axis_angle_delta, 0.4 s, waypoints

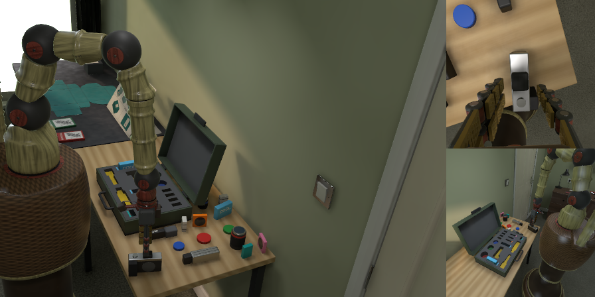R 311 -258 114, 0 0 -100, -42 -91 0, 52. Base. Camera -272 -1370 1209, 54 69 -48, 82 -57 10

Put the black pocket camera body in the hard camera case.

position: 0.0 0.1 -4.9; rotation: -0.13 0.79 0.59 0.4; gripper: 2.6
base: 0.0 0.0 0.0
